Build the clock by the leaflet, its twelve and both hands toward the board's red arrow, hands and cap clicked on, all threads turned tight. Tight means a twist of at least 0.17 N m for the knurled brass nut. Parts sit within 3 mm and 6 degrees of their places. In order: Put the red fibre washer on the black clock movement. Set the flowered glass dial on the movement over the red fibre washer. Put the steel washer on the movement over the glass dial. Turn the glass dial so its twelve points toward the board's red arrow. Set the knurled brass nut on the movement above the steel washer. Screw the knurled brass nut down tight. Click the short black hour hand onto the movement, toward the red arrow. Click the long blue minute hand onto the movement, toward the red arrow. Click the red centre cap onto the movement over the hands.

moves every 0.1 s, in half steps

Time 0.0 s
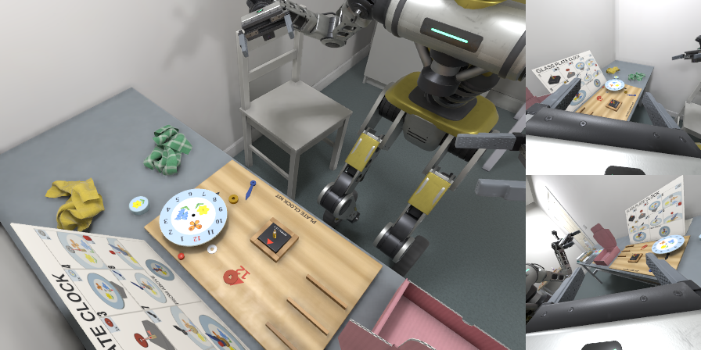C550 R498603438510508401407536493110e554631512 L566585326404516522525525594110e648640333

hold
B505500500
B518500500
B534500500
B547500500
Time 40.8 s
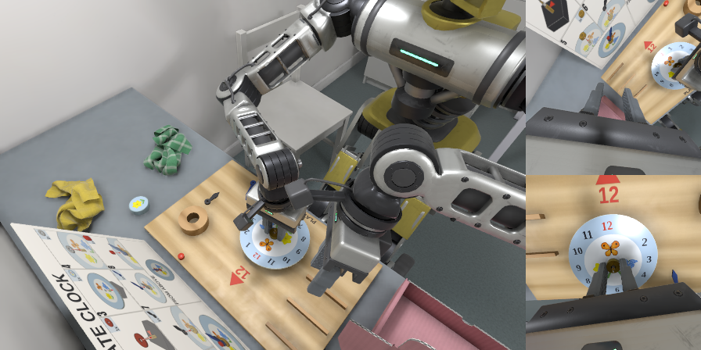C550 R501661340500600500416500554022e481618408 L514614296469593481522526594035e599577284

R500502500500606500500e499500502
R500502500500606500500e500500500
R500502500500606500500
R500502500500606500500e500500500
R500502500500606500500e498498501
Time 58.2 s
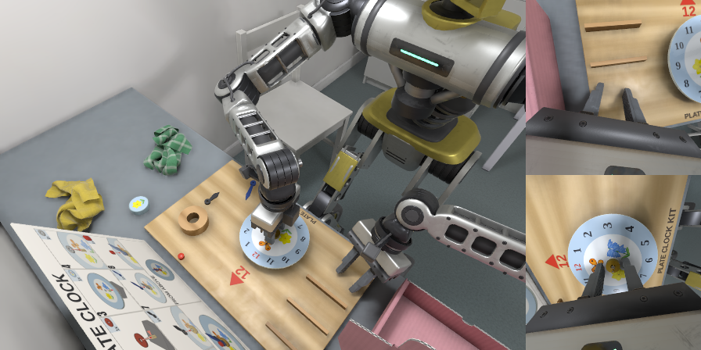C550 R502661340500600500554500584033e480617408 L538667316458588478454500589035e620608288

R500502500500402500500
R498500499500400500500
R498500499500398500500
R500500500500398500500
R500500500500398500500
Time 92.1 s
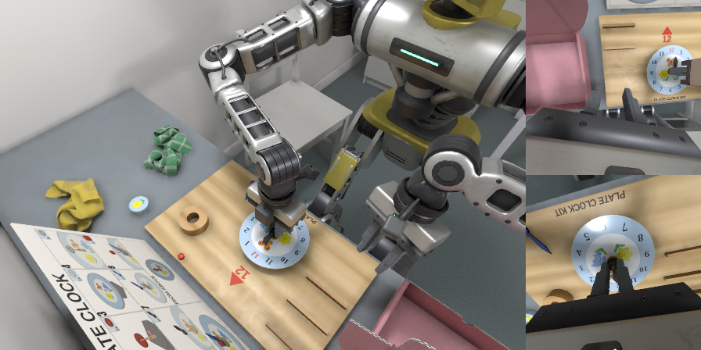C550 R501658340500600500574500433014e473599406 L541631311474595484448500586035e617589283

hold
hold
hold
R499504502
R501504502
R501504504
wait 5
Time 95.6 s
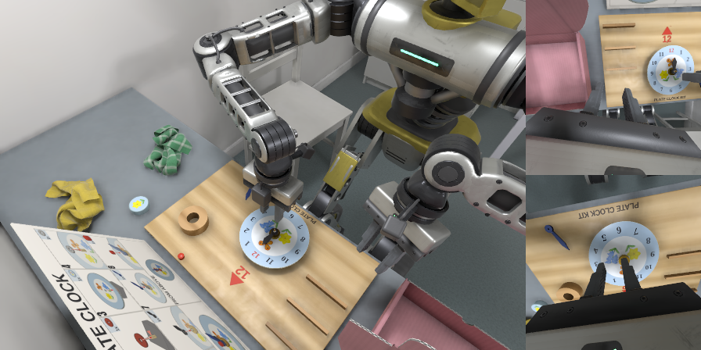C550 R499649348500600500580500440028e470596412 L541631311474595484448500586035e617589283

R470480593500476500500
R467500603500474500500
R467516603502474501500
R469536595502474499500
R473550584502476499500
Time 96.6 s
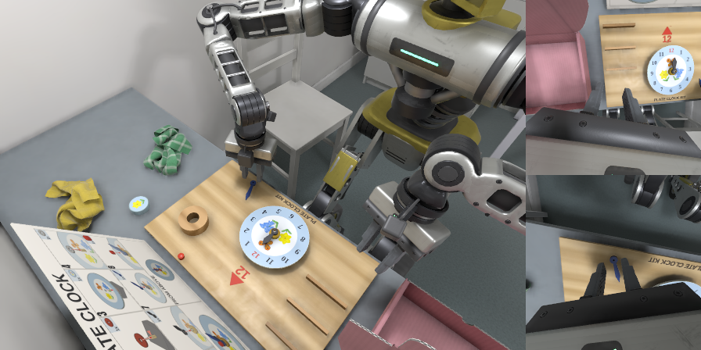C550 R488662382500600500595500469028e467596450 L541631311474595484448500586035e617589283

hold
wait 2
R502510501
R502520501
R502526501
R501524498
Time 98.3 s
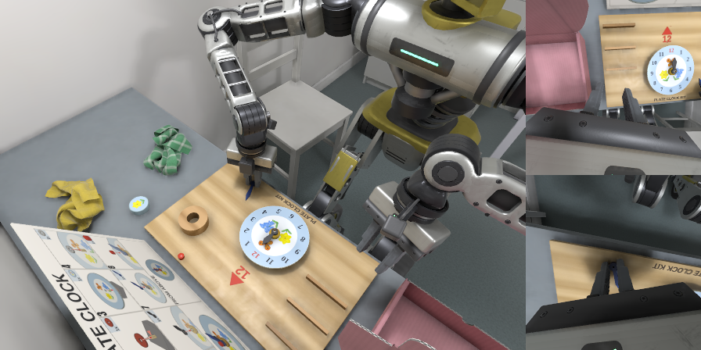C550 R488668382500600500595500469014e468598449 L541631311474595484448500586035e617589283

R502486492500504500500
R506470479500508500500
R513456456500514500500
R521454435500522500500
R527458418500526500500e495494411
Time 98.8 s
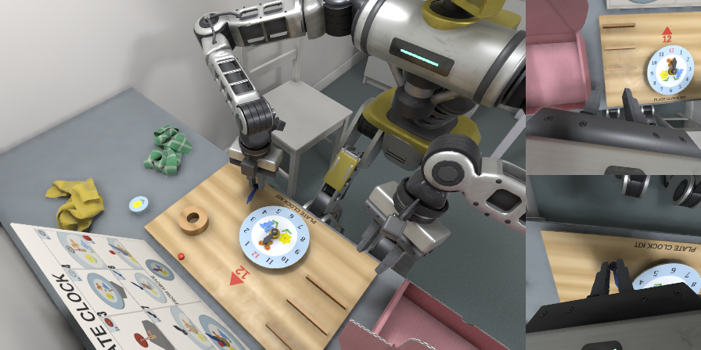C550 R491660373500600500591500459014e466598440 L541631311474595484448500586035e617589283

R529466411500526500500
R528474406500526500500
R530482407500526500500
R528488412500524500500
R525492424498522501500
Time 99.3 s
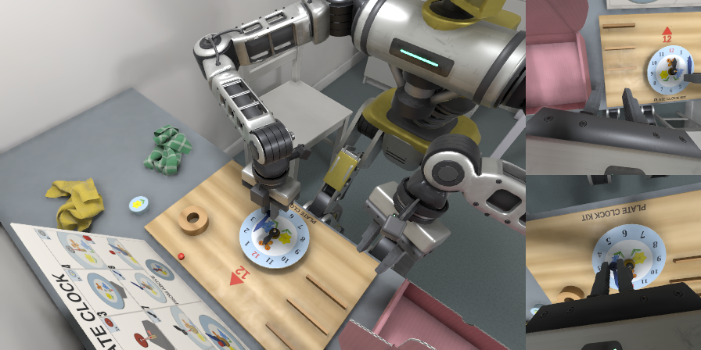C550 R499653347500600501578500437014e470597414 L541631311474595484448500586035e617589283

R517498444498516501500
R511504464498508499500
R505506483
R502504494500502500500
R500502500
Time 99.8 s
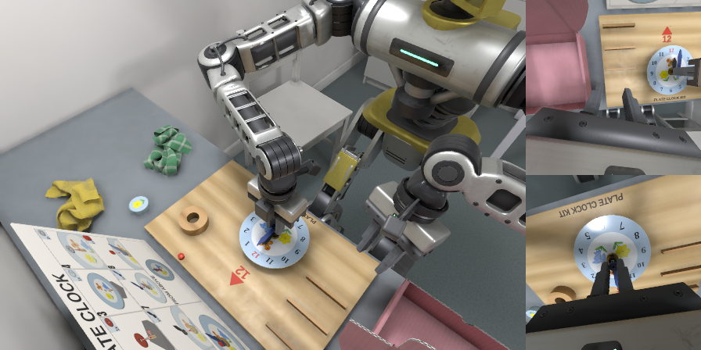C550 R502654340500600500574500432014e473598406 L541631311474595484448500586035e617589283

hold
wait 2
R499502502
R499504502
R499506502500498500500
R498508501
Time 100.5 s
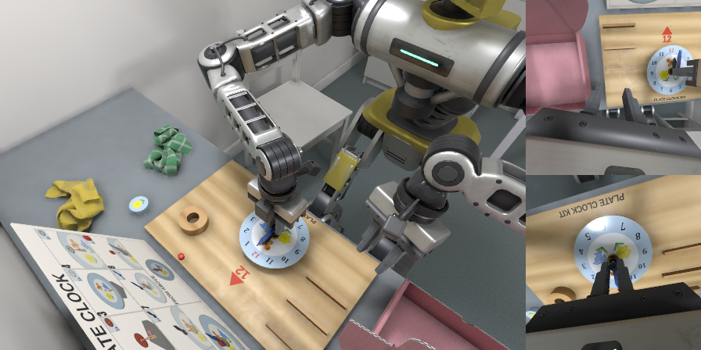C550 R501655340500600500574500433014e473598407 L541631311474595484448500586035e617589283

R498510501
R500510500
R500508500
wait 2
R501504498
hold
R503504497
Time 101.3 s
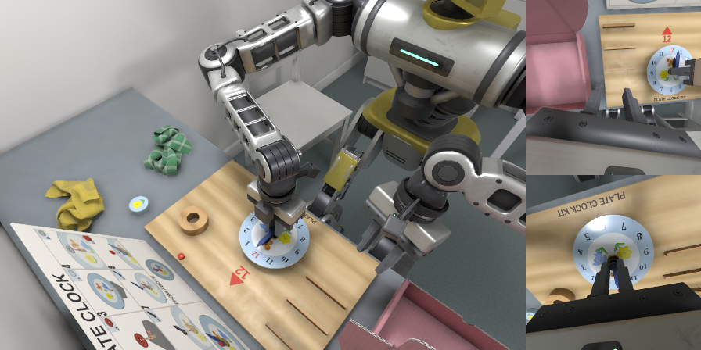C550 R501656340500600500574500433014e473599407 L541631311474595484448500586035e617589283

hold
hold
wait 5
R501504502
R501504504
hold
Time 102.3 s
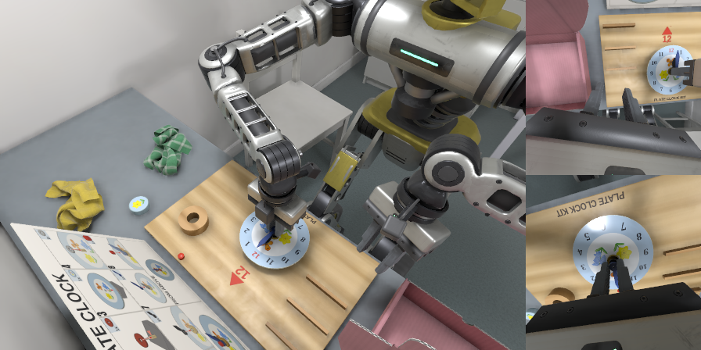C550 R502656340500600500574500433014e473599407 L541631311474595484448500586035e617589283

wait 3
R501500502
hold
hold
R499504502
R499506502
R499510502
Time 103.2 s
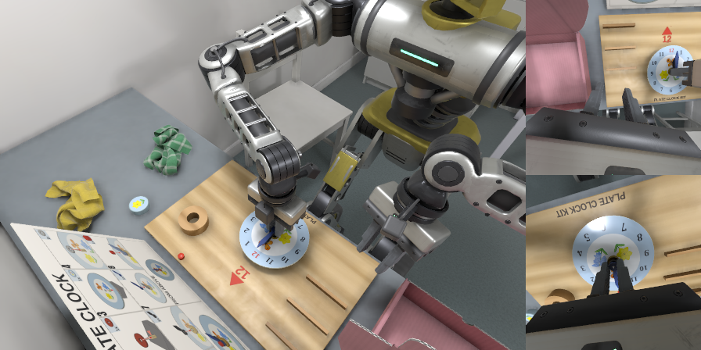C550 R501657341500600500574500433014e473599407 L541631311474595484448500586035e617589283

R500512500
R500512500
R499514502
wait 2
R499506502
R499498502
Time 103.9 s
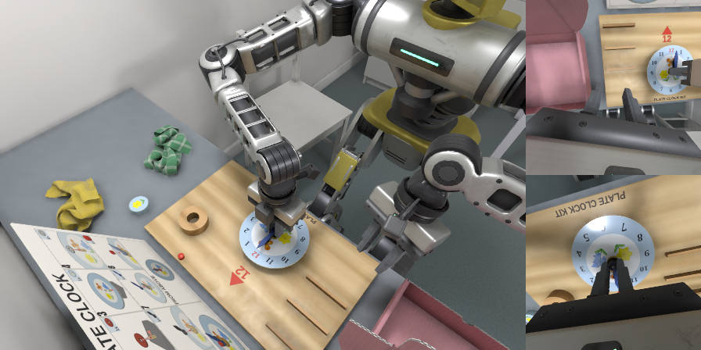C550 R501658340500600500574500433014e473600407 L541631311474595484448500586035e617589283

R500496500
hold
hold
hold
R500498500
R500502500500500500514
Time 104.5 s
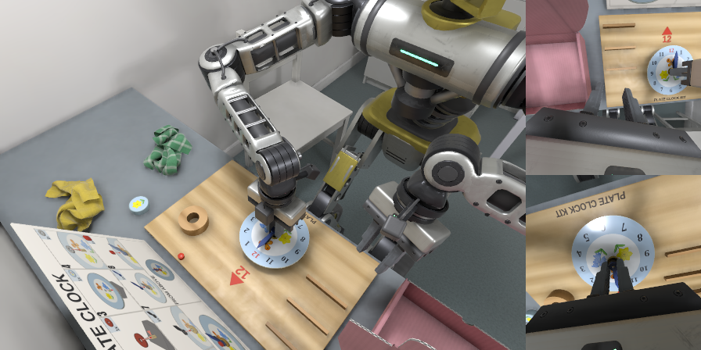C550 R501658340500600500574500433015e473600407 L541631311474595484448500586035e617589283

hold
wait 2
R499500502
R499488502500502500500
R496474499499506502500
R490470497498516501500
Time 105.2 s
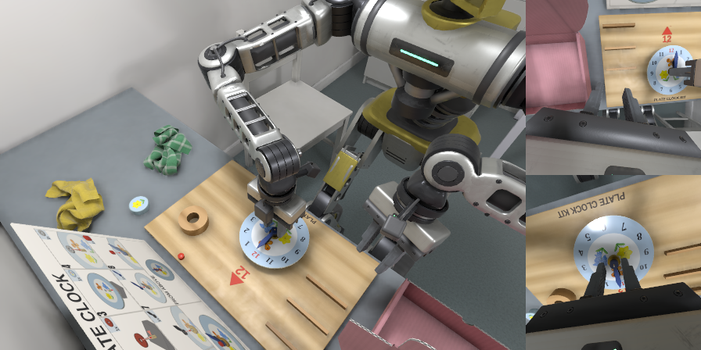C550 R501656341500600500573500432028e473599407 L541631311474595484448500586035e617589283

R487474496498528501500
R480484496495534503500
R478490496495538503500
R476494495495538503500
R477494493495538503497
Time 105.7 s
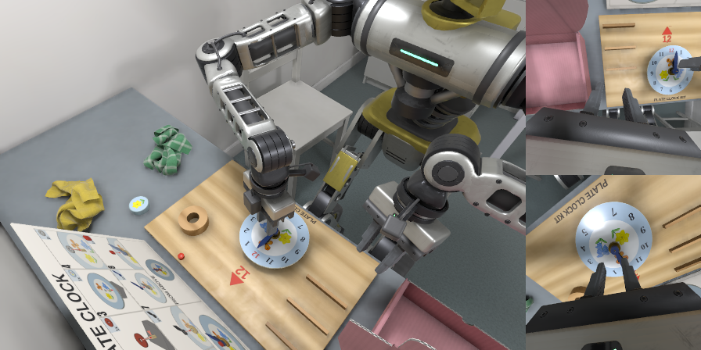C550 R496651339497600496549498413028e472597409 L541631311474595484448500586035e617589283

R477494493493538502500
R475496494493540502500
R476498495493540502500
R476498495494538500500
R476498495494538500500
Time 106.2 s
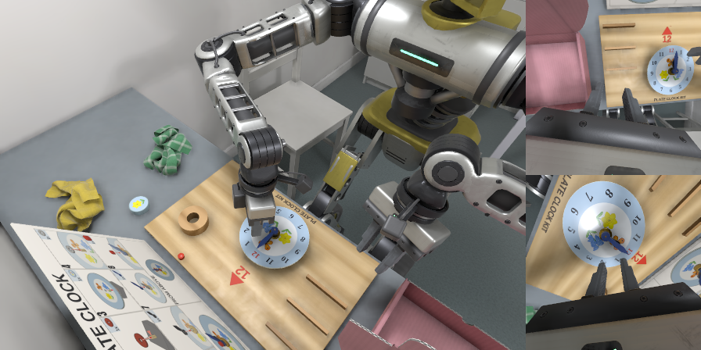C550 R490650338494599492515493401025e471597411 L541631311474595484448500586035e617589283

R475498494494538500500
R477498493492538500500
R476498495492538500500
R476498495492538500500
R475498494492538500500
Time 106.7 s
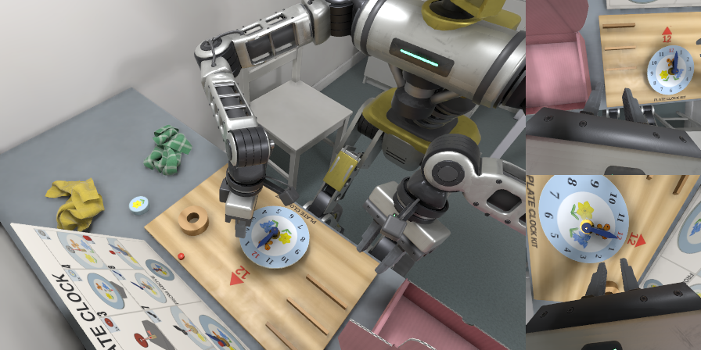C550 R483649336490599488479486403025e470598413 L541631311474595484448500586035e617589283

R475500493492538500500
R476500495490538499500
R476500495490536499500
R476500495490536499500
R477502493490538497500
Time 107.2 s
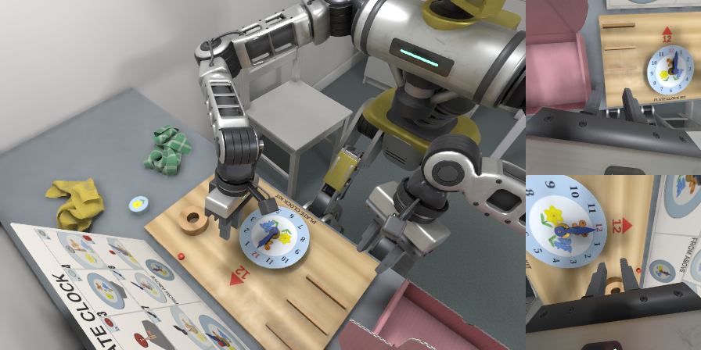C550 R478649335487598484451480415025e470599415 L541631311474595484448500586035e617589283

R475502494490538497500
R475502494490538497500
R476500495489538497500
R476502495489536497500
R476502495489536497500
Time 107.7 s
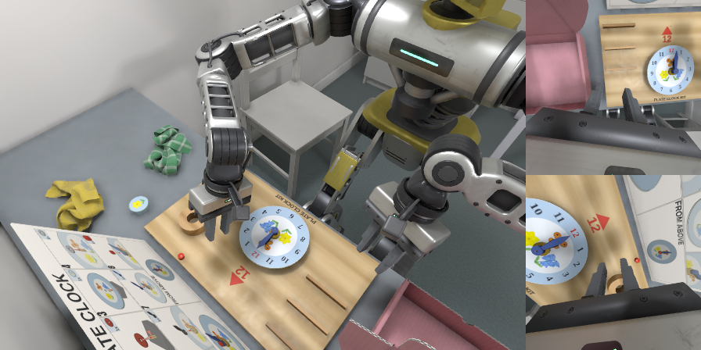C550 R470650333483596480422474443025e470601416 L541631311474595484448500586035e617589283

R477502493489536497500
R477502493489536495500
R476504495489536495500
R476504495487538494500
R477504493487538494500
